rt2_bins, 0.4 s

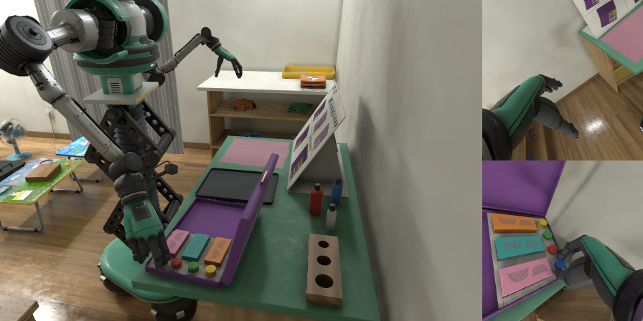R 265 -647 832, 7 -7 -100, 52 -85 9, 16, tips 15 31 124, 24 63 125, 7 62 124, -10 43 56, -22 42 51. L 329 420 1025, 0 1 -100, -98 18 1, 96, tips 15 12 123, 21 -106 124, 4 -106 125, -13 -107 122, -28 -104 102. Base. Camera 499 -1200 1358, -6 89 -45, 100 6 -2

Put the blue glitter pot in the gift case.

0 128 128 126 128 128 128 253 128 129 127 128 127 127 128 128 128 128 128 128 128 128 128 128 128 128 128 128 128 0 128 128 128 128 128 128 128 128 128 128 128 128 128 128 128 128 128 128
